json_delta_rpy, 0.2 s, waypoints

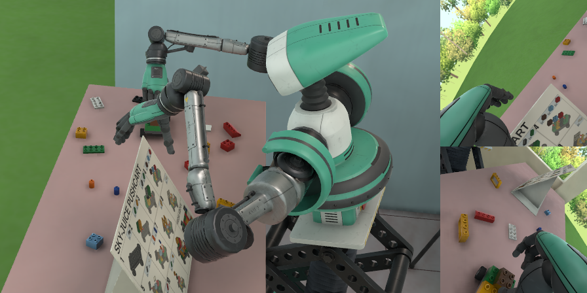R 602 -192 106, -1 0 -100, -45 89 0, 36, tips 15 12 124, 15 82 125, 6 44 74, -10 39 64, -22 40 58. L 416 269 322, 0 0 -100, -100 0 0, 96, tips 15 12 123, 21 -106 124, 4 -106 125, -12 -107 122, -28 -104 102. Base. Camera -177 1485 1251, 27 -78 -57, -92 -37 8

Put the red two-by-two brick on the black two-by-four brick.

{"right": {"position": {"x": -39.6, "y": -9.9, "z": 2.6}, "rotation": {"roll": 0.0, "pitch": 0.0, "yaw": 8.0}, "thumb": {"thumb_x": 0.2, "thumb_y": 0.5, "thumb_z": 0.0}, "index": {"index_x": 0.0, "index_y": 0.2, "index_z": 0.0}, "middle": {"middle_x": 0.0, "middle_y": 0.7, "middle_z": -0.5}, "ring": {"ring_x": 0.0, "ring_y": 0.0, "ring_z": 2.0}, "little": {"little_x": 1.0, "little_y": -1.0, "little_z": 2.0}}, "left": {"position": {"x": -0.4, "y": -0.2, "z": 0.2}, "rotation": {"roll": 0.0, "pitch": -0.1, "yaw": 0.0}}}
